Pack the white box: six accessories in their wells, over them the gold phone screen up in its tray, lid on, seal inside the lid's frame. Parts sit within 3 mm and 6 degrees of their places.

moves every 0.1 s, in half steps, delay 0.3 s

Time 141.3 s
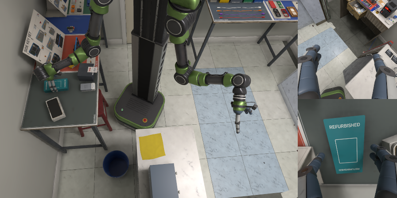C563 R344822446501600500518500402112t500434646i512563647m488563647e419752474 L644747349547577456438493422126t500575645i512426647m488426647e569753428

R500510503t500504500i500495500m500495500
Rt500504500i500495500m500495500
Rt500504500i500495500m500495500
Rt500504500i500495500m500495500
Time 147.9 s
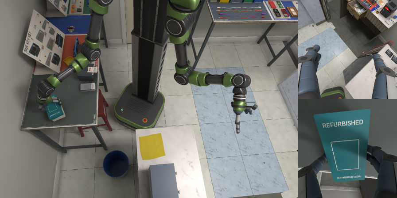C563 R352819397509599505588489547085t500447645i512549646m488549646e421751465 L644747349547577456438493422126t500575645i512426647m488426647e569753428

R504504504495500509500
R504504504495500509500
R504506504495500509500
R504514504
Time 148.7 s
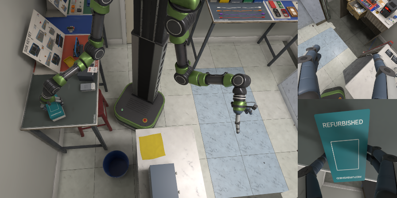C563 R353821398501600500588499547085t500447645i512549646m488548646e426753470 L644747349547577456438493422126t500575645i512426647m488426647e569753428

hold
hold
hold
hold
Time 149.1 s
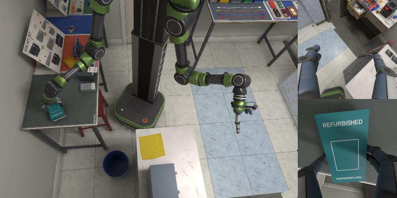C563 R353825398500600500588500547084t500447645i512548647m488548646e426753469 L644747349547577456438493422126t500575645i512426647m488426647e569753428

R500500503t500505500i500497500m500497500
R500498503t500501500i500500501m500500501
R500488503t500499500i500502500m500502500
R500476503t500497500i500503500m500503500
R500450503t500496500i500504500m500504500
R500426503t500493500i500509500m500509500
R500416503t500495500
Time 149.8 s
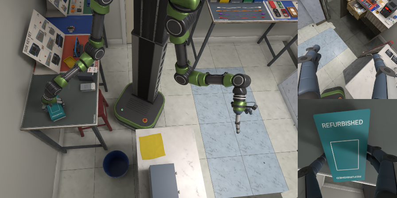C563 R353825398500600500588500547088t500445645i512550647m488550646e426753469 L644747349547577456438493422126t500575645i512426647m488426647e569753428

R499420501t500498501
R499444501
R499468501
Rt500501500
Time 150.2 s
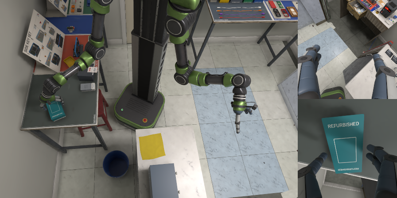C563 R353816398500600500588500547100t500439645i512557647m488557647e427753470 L644747349547577456438493422126t500575645i512426647m488426647e569753428

hold
hold
hold
R510478513492512509500t500504500i500496500m500495500
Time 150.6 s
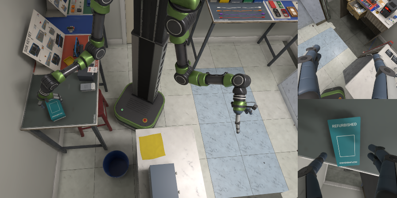C563 R353810398500600500588500547102t500439646i512559647m488559646e427753470 L644747349547577456438493422126t500575645i512426647m488426647e569753428

R523458525485528519500t500512500i500488500m500488500
R543448542472550529500t500512500m500488500
R559448557461570535500t500512500i500488500m500488500
R569454569451582534500t500512500i500488500m500488500
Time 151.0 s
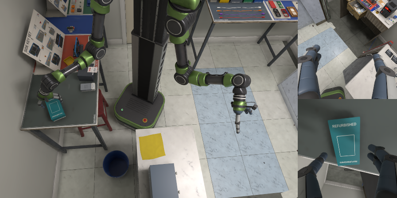C563 R354807399497600498590504543094t500444646i512555647m488554646e429754473 L644747349547577456438493422126t500575645i512426647m488426647e569753428

R574460573443588531500t500512500i500488500m500488500
R575468578437590522500t500512500i500488500m500488500
R574474579432590513500t500512500i500488500m500488500
R574476582431590500500t500512500i500488500m500488500
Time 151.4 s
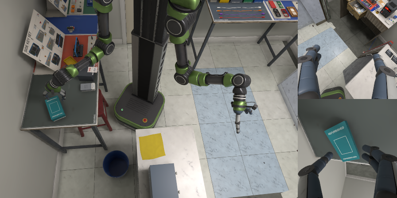C563 R362801406479596484597523510068t500457646i512542647m488542646e440757484 L644747349547577456438493422126t500575645i512426647m488426647e569753428

R574478582428588489500t500502500i500499500m500499500
R575482583430588477500t500505499i500496499m500496499
R577484585433586469500t500504500i500496500m500497500
R578486586436586460500t500503500i500497500m500498500
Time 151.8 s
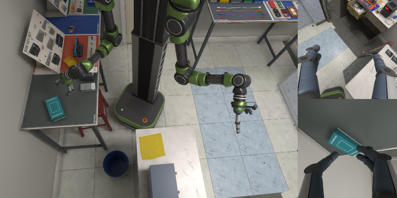C563 R373796417461586466587523457040t500471646i512529647m488528647e452757502 L644747349547577456438493422126t500575645i512426647m488426647e569753428

R580488588440586453500t500505499i500496500m500496500
R581490586444588449500t500502500i500497500
R581492586448588447500t500503500i500498500m500499500
R584492586452592449500t500505499i500496499m500496499
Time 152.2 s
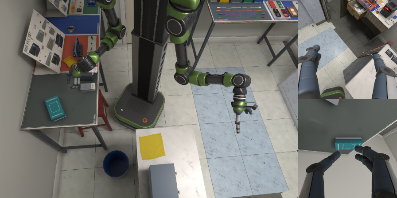C563 R385794429455577455560489421035t500474646i512526647m488526646e458753516 L644747349547577456438493422126t500575645i512426647m488426647e569753428

R584494586457594453500t500501500i500499500m500499500
R585494587460598458500t500499500
R585496587463600467500t500497501m500500501
R582500585464600477500
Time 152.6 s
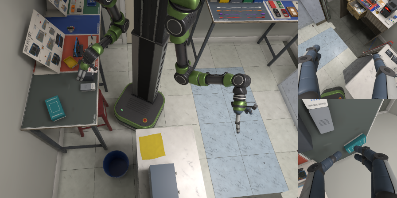C563 R399792443453576455505452413027t500479645i512523646m488523646e465747529 L644747349547577456438493422126t500575645i512426647m488426647e569753428

R578502580466598489500
R568504571469588501500
R556504563472574509500
R545506554475564515500
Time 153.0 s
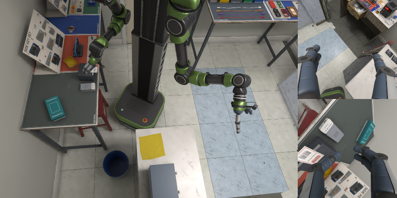C563 R412791455442575467457438434030t500476646i512523647m488523647e464739544 L644747349547577456438493422126t500575645i512426647m488426647e569753428

R539508549476556519500
R533508543476550522500
R531508540475546526500
R528510538475544529500
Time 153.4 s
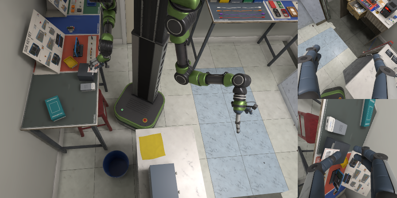C563 R419792464428567481443427462030t500476646i512523647m488523647e436734553 L644747349547577456438493422126t500575645i512426647m488426647e569753428

R526510536474542530500
R513516532475536529500
R498522528478530526500
R488522521485522519500
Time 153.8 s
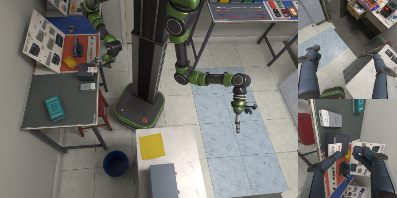C563 R423793469417555490447417482030t500476646i512523647m488523647e412734543 L644747349547577456438493422126t500575645i512426647m488426647e569753427

R485516513
R487510507
hold
hold
